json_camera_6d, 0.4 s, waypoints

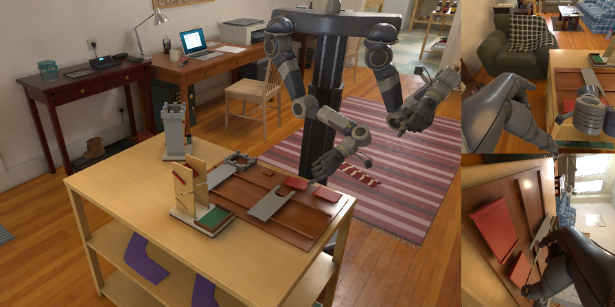R 333 91 1365, -59 47 66, -50 43 -75, 52, tips 15 1 124, 15 93 126, 6 43 74, -10 41 66, -21 39 60. L 606 -93 1235, -55 62 56, 31 -47 82, 71, tips 15 13 123, 15 -104 124, 7 -43 74, -10 -40 66, -21 -39 59. Base. Camera 839, 0 -87 -50
{"right": {"position": [0.333, 0.091, 1.365], "rotation": [0.639, 0.769, 0.020, -0.499, 0.434, -0.750], "gripper": 0.052, "thumb": [0.015, 0.001, 0.124], "index": [0.015, 0.093, 0.126], "middle": [0.006, 0.043, 0.074], "ring": [-0.010, 0.041, 0.066], "little": [-0.021, 0.039, 0.060]}, "left": {"position": [0.606, -0.093, 1.235], "rotation": [-0.776, -0.627, -0.067, 0.313, -0.475, 0.823], "gripper": 0.071, "thumb": [0.015, 0.013, 0.123], "index": [0.015, -0.104, 0.124], "middle": [0.007, -0.043, 0.074], "ring": [-0.010, -0.040, 0.066], "little": [-0.021, -0.039, 0.059]}, "base": [0.000, 0.000, 0.000]}

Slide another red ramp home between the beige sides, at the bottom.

{"right": {"position": [0.318, 0.132, 1.394], "rotation": [0.640, 0.769, 0.012, -0.505, 0.432, -0.747], "gripper": 0.052, "thumb": [0.015, 0.001, 0.124], "index": [0.015, 0.093, 0.126], "middle": [0.006, 0.044, 0.073], "ring": [-0.010, 0.041, 0.065], "little": [-0.021, 0.039, 0.059]}, "left": {"position": [0.606, -0.093, 1.235], "rotation": [-0.776, -0.627, -0.066, 0.313, -0.475, 0.823], "gripper": 0.071, "thumb": [0.015, 0.013, 0.123], "index": [0.015, -0.106, 0.124], "middle": [0.007, -0.043, 0.074], "ring": [-0.010, -0.040, 0.066], "little": [-0.021, -0.039, 0.059]}, "base": [0.000, 0.000, 0.000]}
